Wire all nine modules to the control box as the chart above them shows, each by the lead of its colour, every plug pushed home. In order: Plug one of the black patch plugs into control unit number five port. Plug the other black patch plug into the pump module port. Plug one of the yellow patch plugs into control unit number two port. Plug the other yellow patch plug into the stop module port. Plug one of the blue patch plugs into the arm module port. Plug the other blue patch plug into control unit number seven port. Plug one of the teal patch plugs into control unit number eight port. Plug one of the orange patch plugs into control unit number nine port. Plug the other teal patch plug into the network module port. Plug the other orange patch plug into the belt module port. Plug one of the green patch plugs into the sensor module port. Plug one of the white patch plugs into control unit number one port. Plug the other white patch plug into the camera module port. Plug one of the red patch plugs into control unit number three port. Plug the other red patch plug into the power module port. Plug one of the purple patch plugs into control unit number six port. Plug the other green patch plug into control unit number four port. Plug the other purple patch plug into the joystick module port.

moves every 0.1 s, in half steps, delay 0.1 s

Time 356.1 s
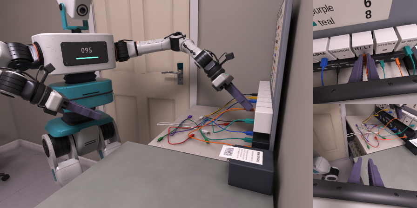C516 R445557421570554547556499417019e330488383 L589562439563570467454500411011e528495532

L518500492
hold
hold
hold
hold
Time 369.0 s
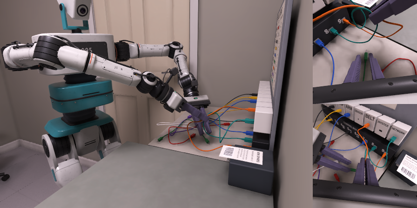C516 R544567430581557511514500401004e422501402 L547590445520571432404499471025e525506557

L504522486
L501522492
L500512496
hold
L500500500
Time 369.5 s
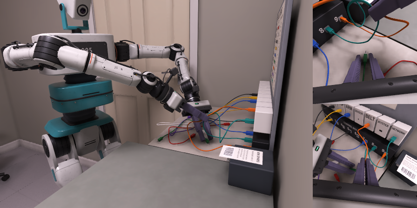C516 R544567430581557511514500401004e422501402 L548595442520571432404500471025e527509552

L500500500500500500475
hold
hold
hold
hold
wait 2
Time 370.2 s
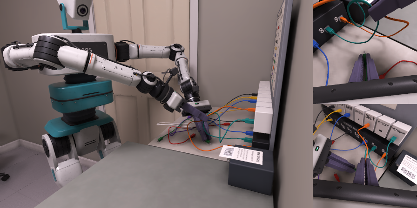C516 R544567430581557511514500401004e422501402 L548595442520571432404500471010e527509552

hold
L507480514500494500500
L515460526500490500500
L520458530500486500500
L523464527501482498500
L529470523501478498500
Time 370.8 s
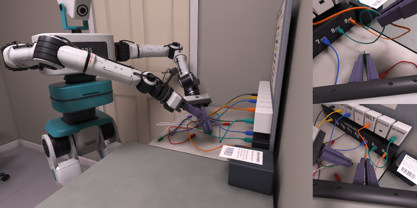C516 R544567430581557511514500401004e422501402 L552587448528571435408500461010e525506559

L532474522500474500500
L536474524500472500500
L537470526500470500500
L539470527500470500500
L538472524500472500500
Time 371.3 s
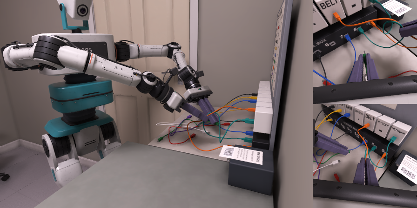C516 R544567430581557511514500401004e422501402 L561580454542571443420500440010e523506562

L538472523500472500500
L538472524500470500500
L535474519500472500500e507490488
L535476515500474500500e506488481
L543472507500480500500
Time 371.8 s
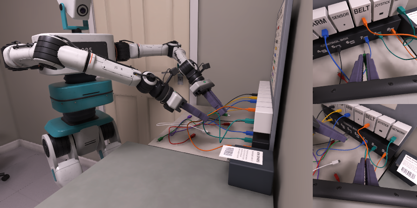C516 R544567430581557511514500401004e422501402 L571572460556571456439499421010e524505561

L551468502501484498500
L554468496501486498500
L553470492500486500500
L550474489498488499500
L546480489499492497500
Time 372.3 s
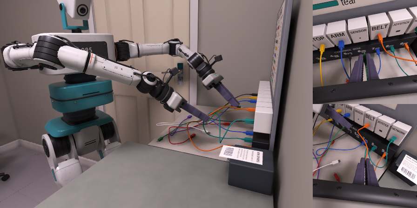C516 R544567430581557511514500401004e422501402 L585564459562571465451500413010e526502555

L540486487501494498500
L532494485500498500500
L516498492
L505500498
hold
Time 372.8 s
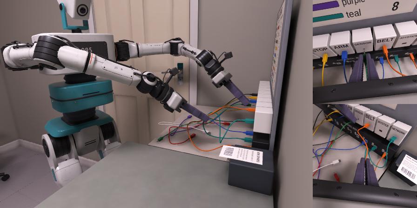C516 R544567430581557511514500401004e422501402 L593562456563570467454500411010e527502548

hold
hold
L503500499
L506500496
L509500493
L511498494
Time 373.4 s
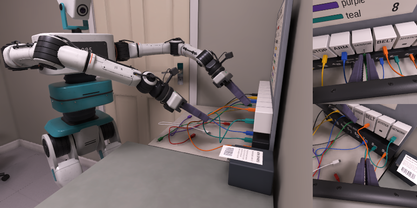C516 R544567430581557511514500401004e422501402 L594562455563570467454500411010e527502548

L510498496e500494494
L509500493e500494494
L511500494e501498492
L514500493e501500492
L514500493e501502492
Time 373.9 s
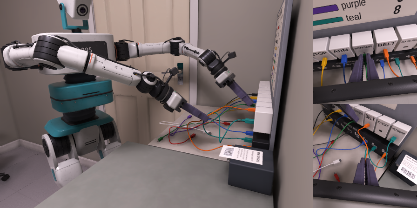C516 R544567430581557511514500401004e422501402 L596562454563571468454500411010e528501546

L516500492e501502492
L519500491e501502492
L519500491e501502492
Le501500492
L503502499498500499500
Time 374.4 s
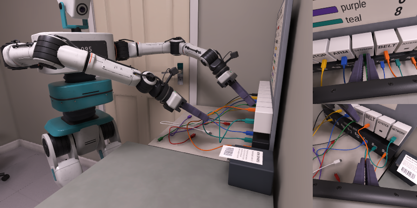C516 R544567431581557511514500401004e422500402 L598562454562571468454500411010e528501544

L503500499
hold
hold
L503500499501500498500
hold
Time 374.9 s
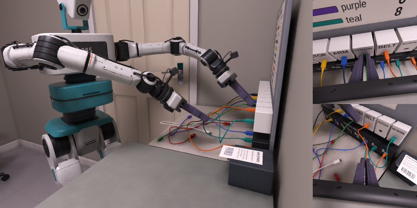C516 R544567430581557511514500401004e422501402 L598562454562571468454500411010e528501544

L503500497499500497510
hold
hold
hold
hold
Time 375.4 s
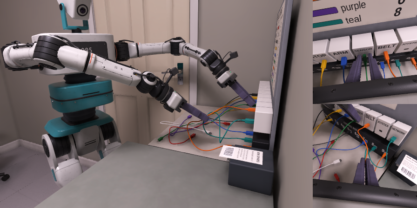C516 R544567430581557511514500401004e422501402 L598561453563570467454500411020e528501544

L499500502
hold
hold
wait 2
L485480509
L470462520
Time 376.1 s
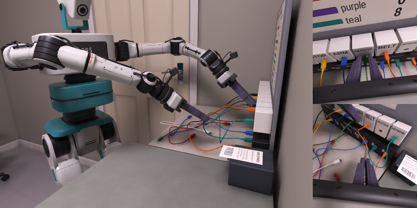C516 R544567430581557511514500401004e422501402 L598561453563570467454500411020e528501544

L463464532500494500500
L459482546502484501500
L454498569502474501500
L448506589500468500500
L443512595499466502500e484504550
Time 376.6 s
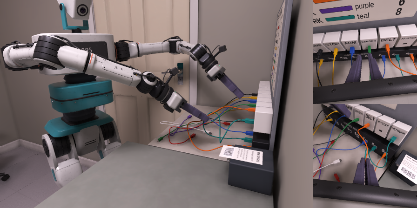C516 R544567430581557511514500401004e422501402 L588555465566570475465500406020e526500555

L442516593501464503500e486502540
L446524582502462501500e492502520
L452534569502462501500
L461534553501462503500
L467534538500462504500
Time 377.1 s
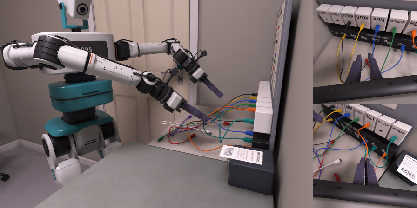C516 R544567430581557511514500401004e422501402 L572561490571571501501499400020e523502563

L468534530498462506500
L470536526498462504500
L470538524500464504500
L469540522500464504500
L470542520498464504500
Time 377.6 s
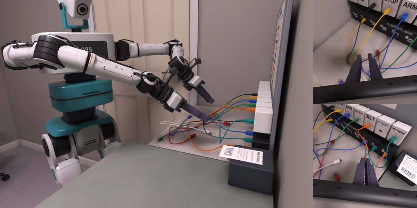C516 R544567430581557511514500401004e422501402 L564570497565573522533499406020e526504556

L470542520498464506500
L468540519498464506500
L469538517498466504500e506510466
L477532514499472502500
L483522510499478502500
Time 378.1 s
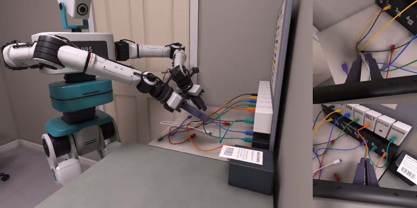C516 R544567430581557511514500401004e422501402 L556581503551576541563499422020e528508547

L489512506
hold
hold
hold
L500508494496492505500
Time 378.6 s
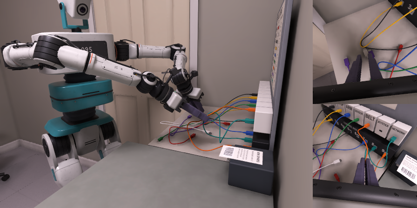C516 R544567430581557511514500401004e422501402 L553584504546576545570500429020e528509545

L501516487491486507496
L502520486490484509500
L499520487489484511493
L499520487487484510500
L501518487488484508500
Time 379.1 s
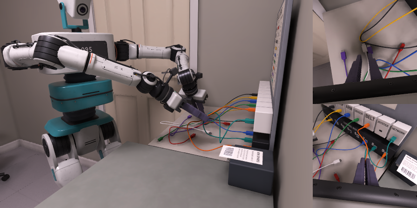C516 R544567430581557511514500401004e422501402 L553589501534583544579500439013e528510543

L500518489491488505500
L500520496497494503500
L502524501
L503524503
L502514501
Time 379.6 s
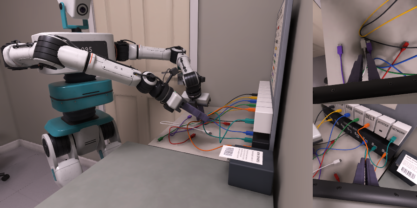C516 R544567430581557511514500401004e422501402 L553595500527586542584500445013e528512542

L500504500
hold
L500500500500500500487
hold
hold
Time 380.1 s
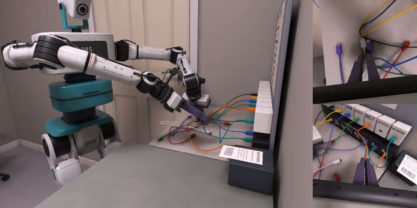C516 R544567430581557511514500401004e422501402 L554596500528586542584500445013e528513542

hold
hold
hold
hold
hold
L491500507500498500500
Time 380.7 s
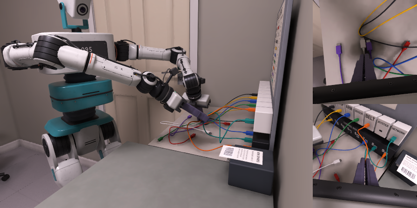C516 R544567430581557511514500401004e422501402 L554596500528586542584500445003e528513542

L479500513
L475500513500498500500
L477498514500496500500
L478498512
L478500512499496502526
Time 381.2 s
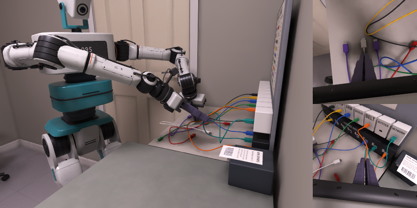C516 R544567430581557511514500401004e422501402 L548596503527586543585500447003e527513545

L486500507
hold
L500500500
hold
hold
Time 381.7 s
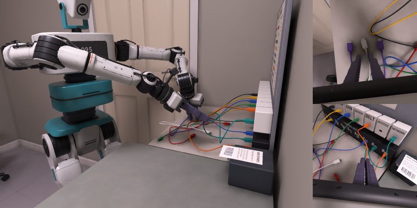C516 R544567430581557511514500401004e422501402 L546595504526587543586500448029e527513547

hold
L500500500
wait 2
L507488505503500497500
L516478509506500496500
L517480511509502495500e502488494
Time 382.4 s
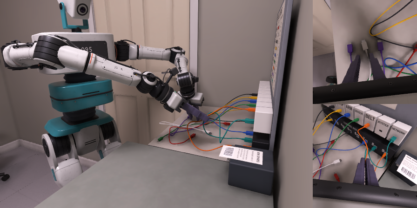C516 R544567430581557511514500401004e422501402 L547594505527586544586500448029e527513547

L514486512512506492500
L514492514515508491500
L515494517514506493500
L514496519512506492500
L511496515509506493500
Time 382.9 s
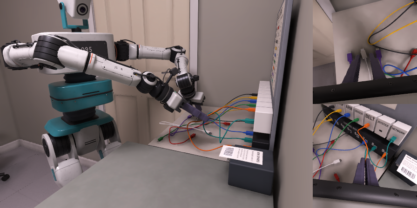C516 R544567430581557511514500401004e422501402 L552591509536577552582500443029e528512544

L506496507
L502498501503500499500
hold
hold
L500504504503498497500
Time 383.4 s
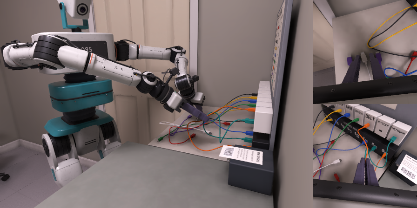C516 R544567430581557511514500401004e422501402 L552590510538575554582500442029e528512544

L501510509507496494500
L501514509509496495500
L501514507506496496500
L502516505
L504518506
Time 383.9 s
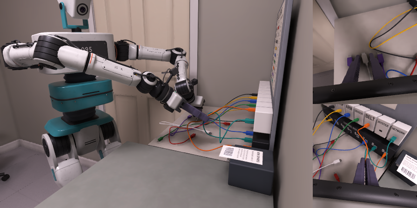C516 R544567430581557511514500401004e422501402 L553593512539571559584500445029e528514541

hold
hold
L500500500
L500500500500500500471
hold
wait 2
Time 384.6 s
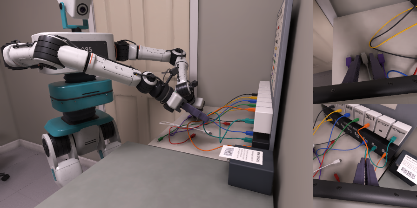C516 R544567430581557511514500401004e422501402 L553595513539571559584500445029e528515541

hold
hold
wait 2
L505490513
L511482526
L513482531
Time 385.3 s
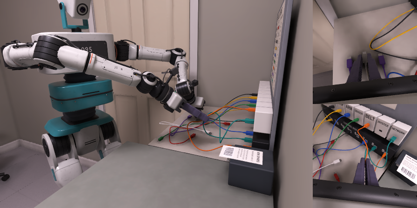C516 R544567430581557511514500401004e422501402 L554593516539571559584500445016e527514544

L516484535
L521488543
L525492549502502501500
L528494553500504500500e489482547
L528492553501504498500
